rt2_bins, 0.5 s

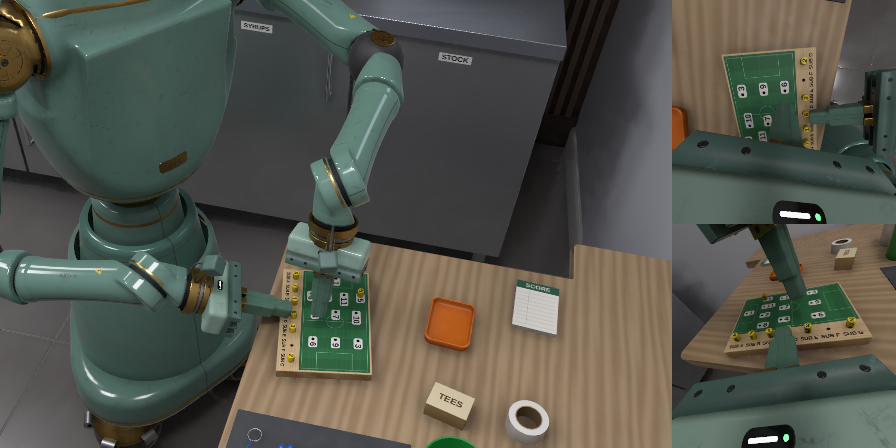R 529 -71 29, 61 73 -32, 77 -64 0, 0. L 583 -48 63, 11 -23 -97, -89 -45 0, 0. Camera 1072 -582 928, -48 54 -69, 70 71 7

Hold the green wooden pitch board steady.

0 128 127 131 128 128 128 255 128 133 129 128 128 128 220
